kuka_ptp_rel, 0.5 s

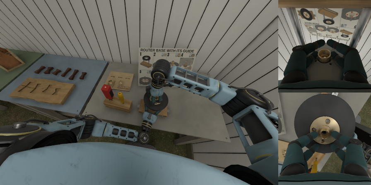R joints 69 23 -79 105 -109 97 57, 405 -24 169, 0 0 -100, -93 -37 0, 31, tips 18 -24 131, 19 23 131, -19 23 131, -19 -23 131. L joints 23 17 -96 90 -78 -79 19, 408 -40 110, 97 -21 11, 21 98 0, 3, tips 18 12 127, 19 -7 126, -19 -24 131, -19 23 131. Torso joints 814. Base. Head 10 57. Camera 122 12 651, 53 10 -84, 17 -98 0

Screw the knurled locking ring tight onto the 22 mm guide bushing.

R: PTP_REL {A1 3.73, A2 4.16, A3 -4.20, A4 3.75, A5 3.13, A6 -3.52, A7 -56.56}
R: GRIP(30.1)
L: GRIP(3.3)
